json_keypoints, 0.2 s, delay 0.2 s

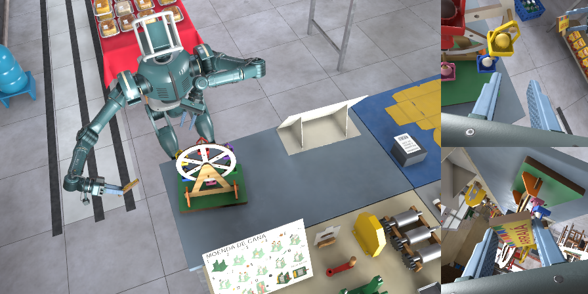R 544 -422 236, 33 83 -46, -80 -2 -60, 43. L 422 -39 342, 47 -62 -63, -62 -74 26, 33. Base. Camera 1558 -238 1631, -58 18 -79, 40 91 -9
{"right": {"points": [505.2, -521.5, 291.4, 569.4, -421.8, 255.1, 519.2, -423.0, 217.3]}, "left": {"points": [365.2, 35.2, 416.8, 405.4, -58.8, 348.6, 438.4, -19.7, 334.7]}, "base": [0.0, 0.0, 0.000]}

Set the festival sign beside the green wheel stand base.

{"right": {"points": [505.5, -520.9, 291.8, 565.5, -421.2, 252.3, 523.2, -422.3, 220.6]}, "left": {"points": [365.3, 35.6, 416.7, 405.4, -58.4, 348.5, 438.5, -19.3, 334.7]}, "base": [-27.9, -9.6, -0.088]}
